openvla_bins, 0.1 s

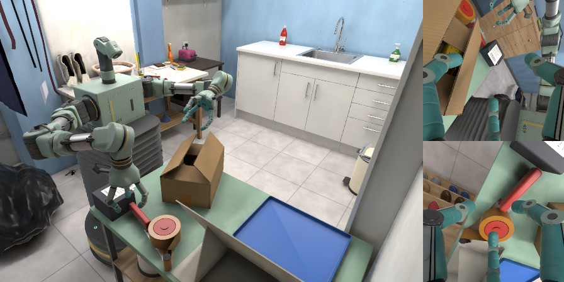R -266 196 877, -3 86 51, 65 -37 66, 60, tips 0 -38 147, 33 19 147, -33 19 147. L -83 -88 1114, -55 74 -39, -26 -59 -76, 99, tips 0 58 147, 50 -29 146, -50 -29 147. Base. Camera 1544, 1 -87 -50

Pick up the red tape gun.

128 128 128 128 128 128 109 128 128 128 128 128 128 128 128 128 128 128 128 128 128 128 179 128 128 128 128 128 128 128 128 128 129 149 122
